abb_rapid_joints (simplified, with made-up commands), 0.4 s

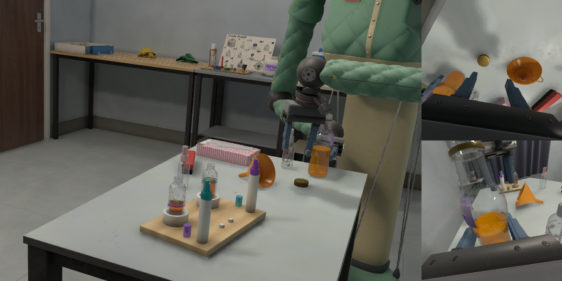R joints -15 21 -52 118 106 36 76, 442 74 72, 93 35 -13, 36 -93 0, 58. L joints 51 40 -80 118 60 -85 127, 573 71 121, -3 -10 -99, 79 -61 4, 62. Torso joints 795. Base. Camera 1727 757 449, -73 -64 -25, -67 73 9
T_ROB_R: MoveAbsJ [-14.8,21.3,-52.4,117.7,106.2,35.6,76.0], v10, fine, tool0;
T_ROB_R: g_MoveTo 57.5;
T_ROB_L: MoveAbsJ [51.3,40.2,-80.0,117.7,59.7,-84.5,127.3], v10, fine, tool0;
T_ROB_L: g_MoveTo 62.2;
Set_torso [794.8];
Set_base [0.0,0.0,0.0];

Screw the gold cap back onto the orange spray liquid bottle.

T_ROB_R: MoveAbsJ [-14.7,21.3,-52.4,117.7,106.4,35.6,76.0], v10, fine, tool0;
T_ROB_R: g_MoveTo 53.8;
T_ROB_L: MoveAbsJ [50.9,39.8,-86.9,116.3,53.0,-83.5,114.5], v200, fine, tool0;
Set_torso [795.8];
